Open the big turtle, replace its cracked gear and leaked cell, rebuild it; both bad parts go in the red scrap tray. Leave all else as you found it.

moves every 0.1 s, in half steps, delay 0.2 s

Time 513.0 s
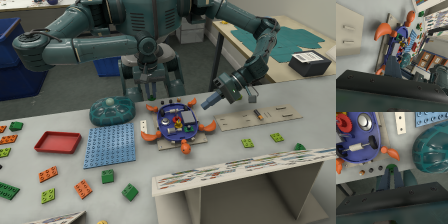C545 R476623392500600500402500482011e405562369 L524615372422557475445418483000e601580452

R500524500500500500514
R500510500500500500511
hold
hold
hold
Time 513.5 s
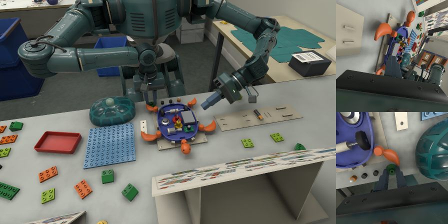C545 R476630392500600500402500482022e405565369 L524615372422558475445418483000e601580452

hold
R500492500
R501480498
R502460496
R506448492e502466496
R519454478e512464495
R534468462e523478494
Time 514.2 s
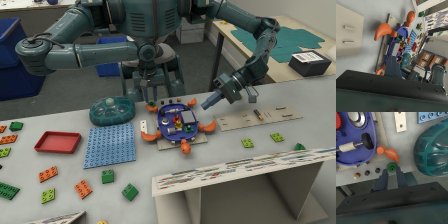C545 R476623392500600500402500482022e405561369 L524615372422558475445418483000e601580452

R550476445 L500500500
R561478433
R565482426
R565484426
R558490434
